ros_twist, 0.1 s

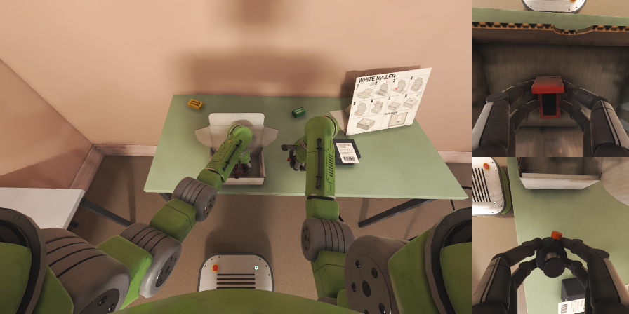R 510 -255 146, 15 0 -99, 99 0 15, 24, tips 19 -19 146, 18 21 146, -18 24 146, -18 -24 146. L 549 -15 18, 0 0 -100, 0 100 0, 32, tips 19 21 147, 18 -27 146, -18 -25 146, -18 23 146. Base. Head 0 57. Camera 102 -2 815, 54 0 -84, 0 -100 0

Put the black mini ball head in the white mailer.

right_twist: {linear: {x: 0.009, y: 0.001, z: -0.007}, angular: {x: 0.00, y: 0.00, z: 0.00}}
right_gripper: {position: 0.009}
right_thumb: {thumb_x: 0.000, thumb_y: 0.000, thumb_z: 0.000}
right_index: {index_x: 0.000, index_y: 0.000, index_z: 0.000}
right_middle: {middle_x: 0.000, middle_y: 0.000, middle_z: 0.000}
right_ring: {ring_x: 0.000, ring_y: 0.000, ring_z: 0.000}
left_twist: {linear: {x: 0.000, y: 0.000, z: 0.000}, angular: {x: 0.00, y: 0.00, z: 0.00}}
left_gripper: {position: 0.017}
left_thumb: {thumb_x: 0.000, thumb_y: 0.000, thumb_z: 0.000}
left_index: {index_x: 0.000, index_y: 0.000, index_z: 0.000}
left_middle: {middle_x: 0.000, middle_y: 0.000, middle_z: 0.000}
left_ring: {ring_x: 0.000, ring_y: 0.000, ring_z: 0.000}
cmd_vel: {linear: {x: 0.000, y: 0.000}, angular: {z: 0.00}}
head: {pan: 0.00, tilt: 0.00}
